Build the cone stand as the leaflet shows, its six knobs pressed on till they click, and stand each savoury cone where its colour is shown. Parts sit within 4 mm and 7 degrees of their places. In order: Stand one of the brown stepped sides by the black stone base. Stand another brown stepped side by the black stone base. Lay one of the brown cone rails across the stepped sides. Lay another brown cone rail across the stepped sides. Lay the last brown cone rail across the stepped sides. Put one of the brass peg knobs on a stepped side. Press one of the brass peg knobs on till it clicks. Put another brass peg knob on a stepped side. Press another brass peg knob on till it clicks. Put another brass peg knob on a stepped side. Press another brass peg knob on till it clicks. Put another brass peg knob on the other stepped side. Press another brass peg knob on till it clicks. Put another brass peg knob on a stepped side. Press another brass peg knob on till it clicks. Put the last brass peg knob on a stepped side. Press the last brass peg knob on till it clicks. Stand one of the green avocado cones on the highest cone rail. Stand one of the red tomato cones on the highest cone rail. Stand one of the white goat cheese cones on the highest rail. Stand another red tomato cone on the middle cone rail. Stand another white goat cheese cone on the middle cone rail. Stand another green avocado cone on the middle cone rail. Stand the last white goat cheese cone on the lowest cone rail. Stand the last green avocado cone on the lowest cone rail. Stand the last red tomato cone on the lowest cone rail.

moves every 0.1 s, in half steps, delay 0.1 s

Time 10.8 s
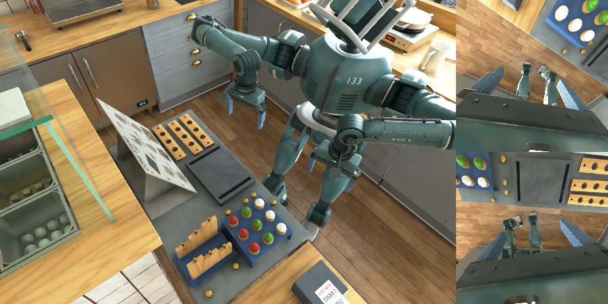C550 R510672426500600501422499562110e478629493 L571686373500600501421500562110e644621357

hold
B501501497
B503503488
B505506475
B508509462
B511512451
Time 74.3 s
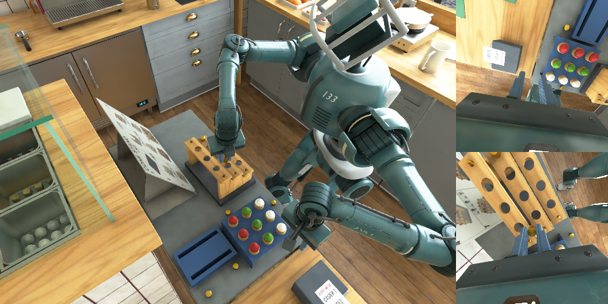C550 R491696407496599516596500528017e503634470 L540690327500600500441499581029e610652304

R425478569
R425478569
R426478567
R429480565
R441488557
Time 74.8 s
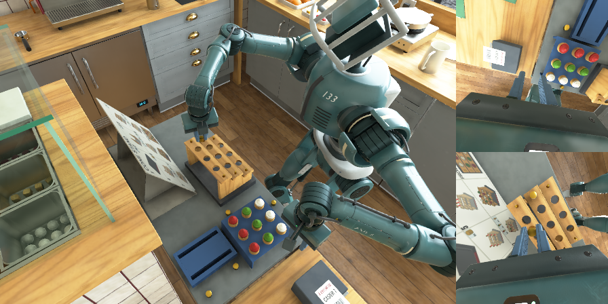C550 R470690426496599516596500528017e500633485 L540690327500600500441499581029e610652304

R452498545
R471516528
R486528514
R494522503
R497508500
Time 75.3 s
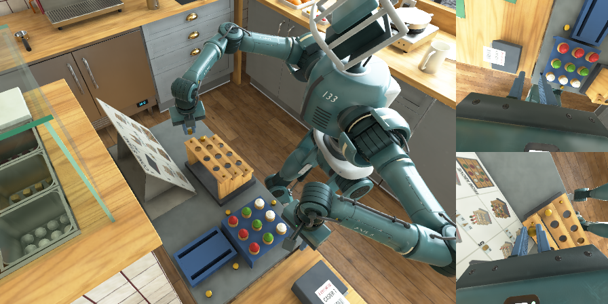C550 R461692435496598517596500528017e499635491 L540690327500600500441499581029e610652304

hold
hold
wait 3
R501526499 Le497508500
R501550499501500501500
R500546500
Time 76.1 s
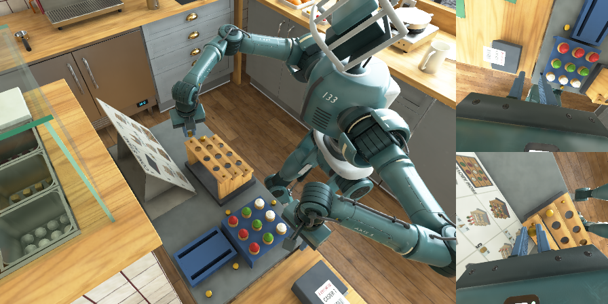C550 R461697434495598517596500528017e499637491 L540690327500600500441500581029e610652304

R500524500
R501518501
R500516500
R499510499
hold
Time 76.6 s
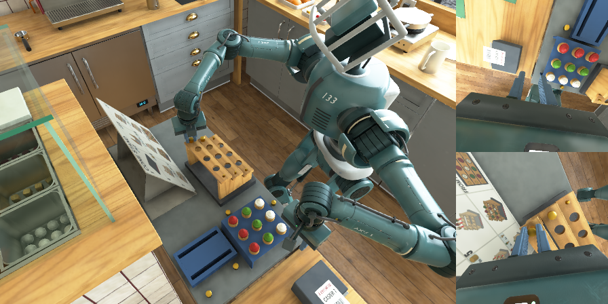C550 R461703434495598517596500528017e498641491 L540690327500600500441500581029e610653304

hold
R500500500500500500512
hold
hold
hold
R500496500
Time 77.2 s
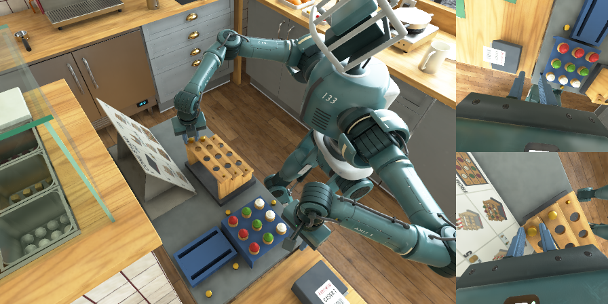C550 R461703434495598517596500528029e498641491 L540690327500600500441500581029e610653304

R500482500
R499468499499500499500
R492476497490500498500
R485494493482500495500
R480504491478500494500
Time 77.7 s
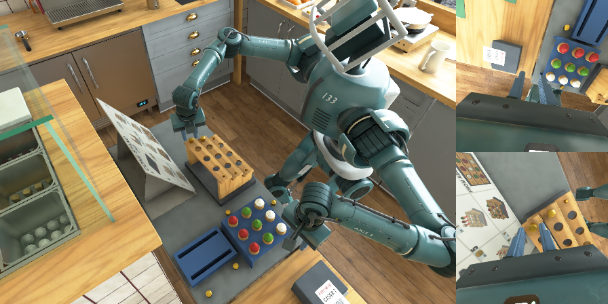C550 R461699434495599514596500528029e499639492 L540690327500600500441499581029e610653304

R480506491479500492500
R489508494487500495500
R497514500
R500510500
hold
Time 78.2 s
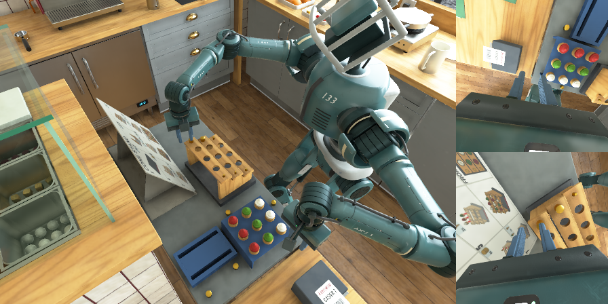C550 R457701432500600501596500528029e498643495 L540690327500600500441499581029e610653304

hold
R500516500
R500526500
R500528500500500500500
hold
hold
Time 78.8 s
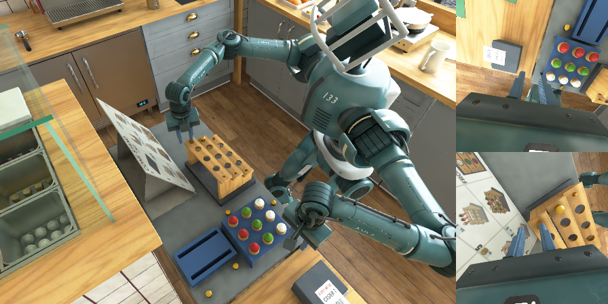C550 R457701432500600500596500528029e498643495 L541690327499600500441499581029e610653304

R499502501 L495516521
R500478506 L493532545
R508448520 L494546566
R519432540 L498556582
R528450562 L496562589
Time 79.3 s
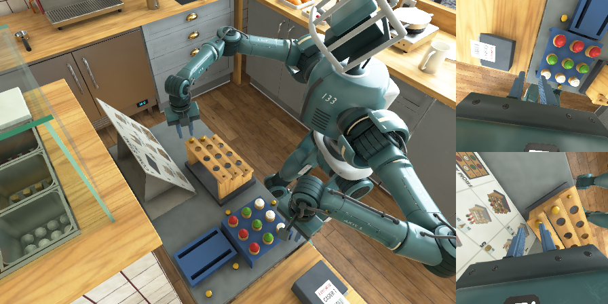C550 R459694435500600500596500528029e498641497 L539698338500600500441500581029e607651304

R533478579 L493564592
R539492590 L493564592500500500500
R543496594e533494598 L495562590
R544498596 L495562590
R543500594 L495564590501500501500
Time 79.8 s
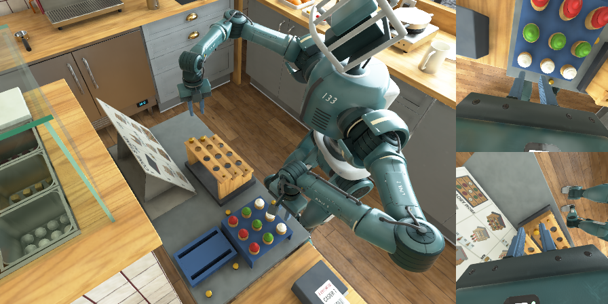C550 R469689458500600500596500528029e504637520 L539715362500600499441501581029e588644305

R541500596 L494562589
R543498597 L495558585
R543498597 L495546568
R541498596 L496532545
R543498594 L497516523
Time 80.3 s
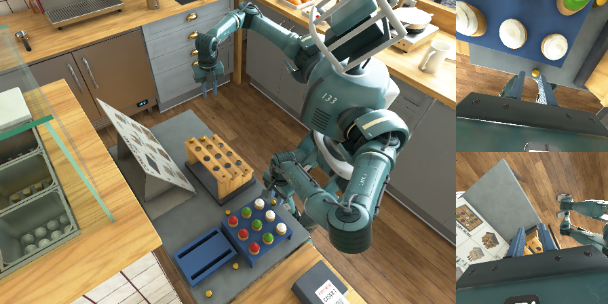C550 R481689483500600500596500528029e519640544 L538730383500600499441501581029e558645316

R543498594
R544498596501500501500
R543500594 L500500500
R537500586
R532500574
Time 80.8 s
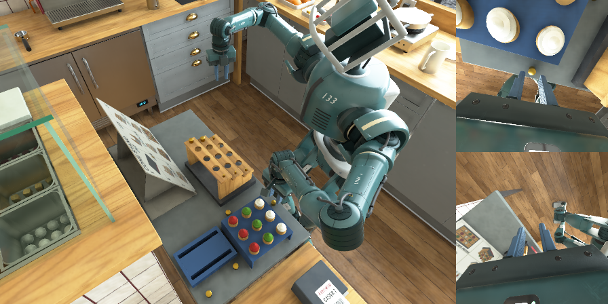C550 R493688508499600499596501528029e540649562 L538731385500600500441500581029e555647318

R523504550
R513510529
R505510514
hold
hold
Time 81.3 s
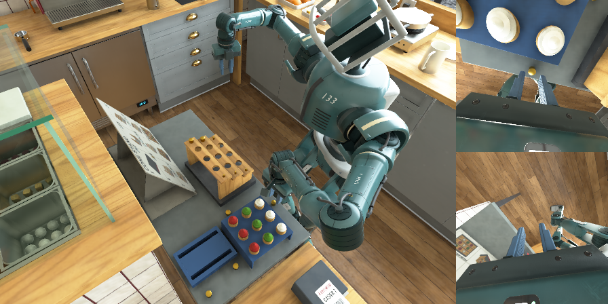C550 R497690518500600500596500528029e551654567 L537731385500600500441500581029e555647318

hold
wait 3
L501522501
L501544501
L500546500
L500536500e488518508
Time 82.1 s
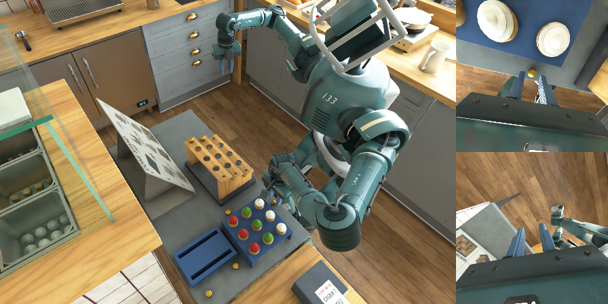C550 R497690518500600500596500528029e551654567 L538735385500600500441500581029e554650319

L501520501e493506504
hold
hold
hold
L499500499500500500471
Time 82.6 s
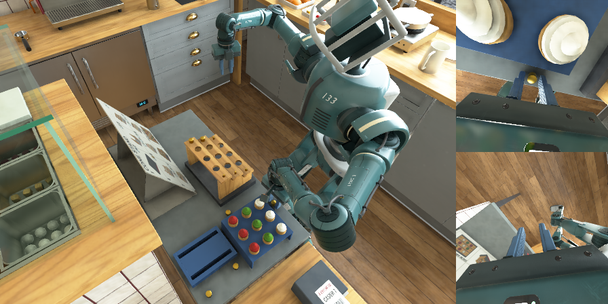C550 R497690518500600500596500528029e551654567 L538740385500600500441500581029e552652319

hold
L500500500
hold
hold
hold
L500486500
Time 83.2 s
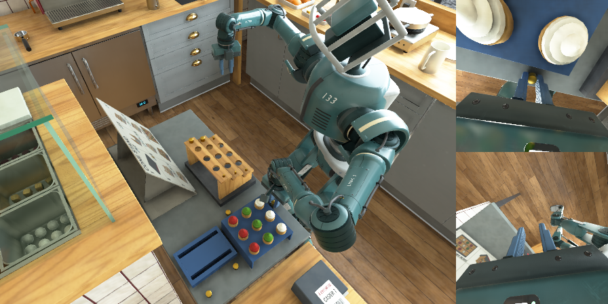C550 R497690518500600500596500528029e551654567 L538740385500600500441500581017e552652319

L500464500
L497438503
L494418508
L481416521e495450513
L466430540e469450535
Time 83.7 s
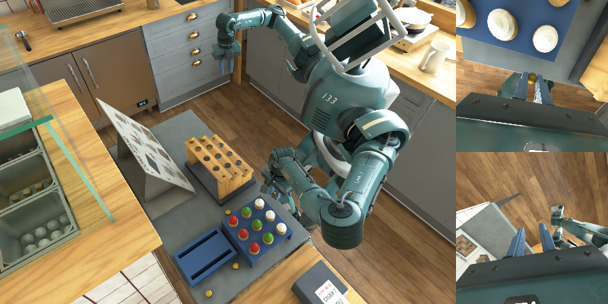C550 R497690518500600500596500528029e551654567 L537726387500600500441500581017e555645318

L450448558
L439462569
L434470576
L433474578
L434474576
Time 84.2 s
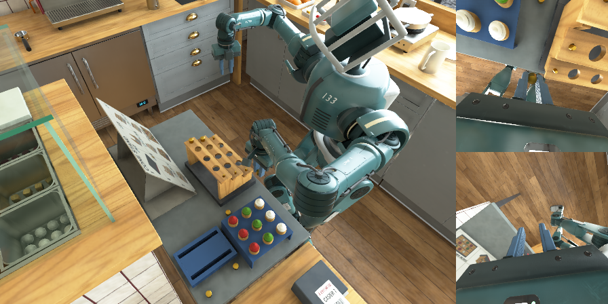C550 R497690518500600500596500528029e551654567 L522713404500600499441501581017e542637332

L434474576
L434474576e460492577
L434474576e465492580
L433472578e470496581
L433474575e474502583
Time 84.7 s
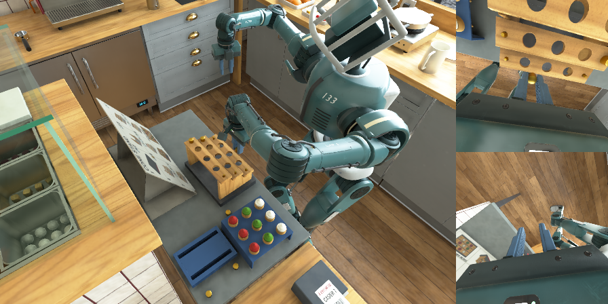C550 R497690518500600500596500528029e551653567 L504706425500600499441501581017e530635354

L435474573e478504584
L436476572e482508586
L442482566e488510583
L451494555e493514573
L465512539e496518554
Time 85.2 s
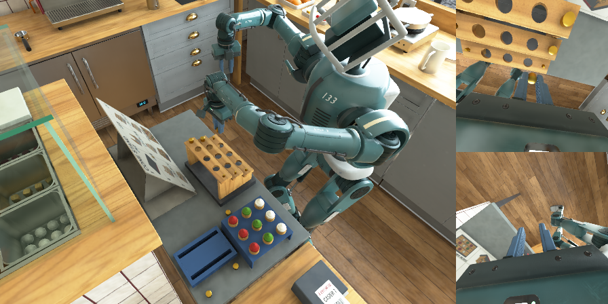C550 R497690518500600500596500528029e551653567 L487700444500600500441501581017e524637377

L481530521
L491530505
L497516500
hold
hold
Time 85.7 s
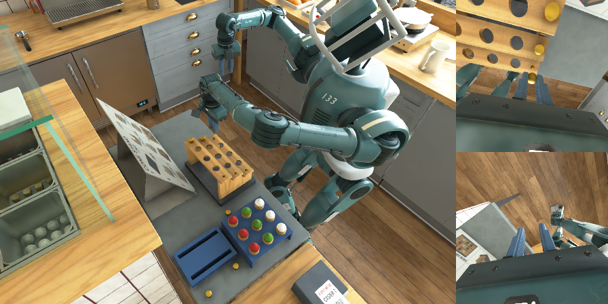C550 R497690518500600500596500528029e551654567 L483705448500600500441500581017e523641385

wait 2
L497530500
L497558500501500499500
L499552501
L499526501
L500516500
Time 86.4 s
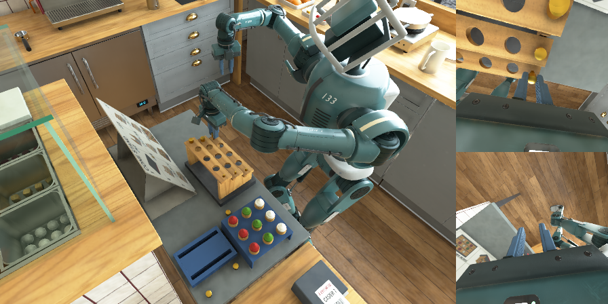C550 R497690518500600500596500528029e551654567 L483714448500600500441500581017e522646385

L500516500
hold
hold
hold
L501500501500500500512
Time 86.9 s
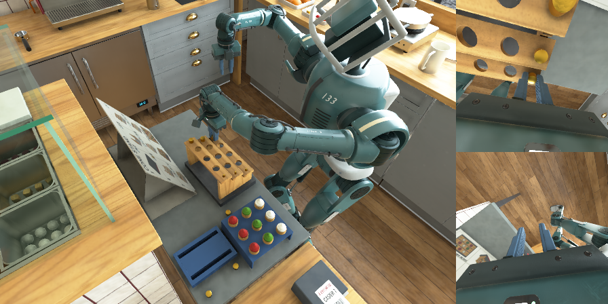C550 R497690518500600500596500528029e551654567 L483717448500600500441500581017e522648385

hold
hold
hold
L499498499
L499484499
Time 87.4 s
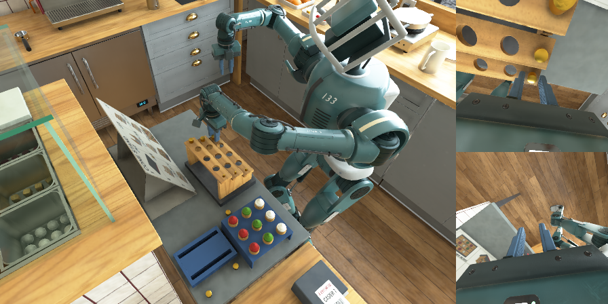C550 R497690518500600500596500528029e551654567 L483717449500600500441500581029e522648385

L500470497
L510476488e502474484
L519492474e502476468
L515506478e501494472
L506512492
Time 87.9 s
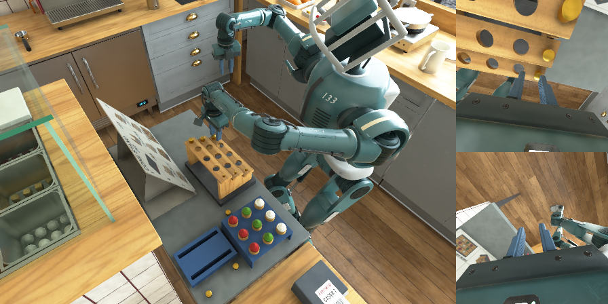C550 R497690518500600500596500528029e551653567 L485713445500600500441500581029e523644382

L501510501
hold
hold
L500516500
L500526500
L501528499
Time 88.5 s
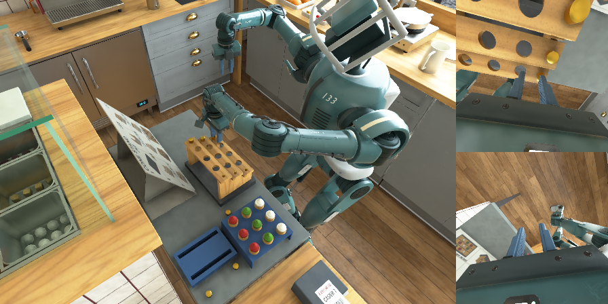C550 R497690518500600500596500528029e551653567 L486714445499600501441499581028e523644380

hold
hold
L503500500
L503472500
L501432501
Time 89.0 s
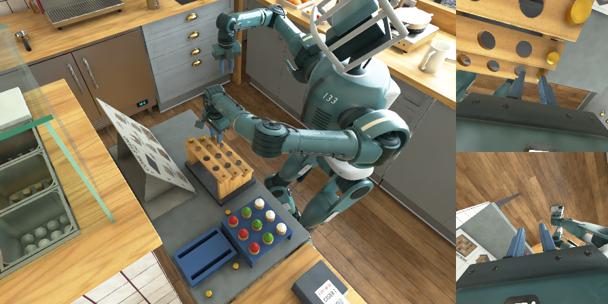C550 R497690518500600500596500528029e551654567 L486714444499600501441499581029e523645379

L501402499e510448502
L501394499e513442505
L500398497
L502410484499510501500
L505430465497522503500
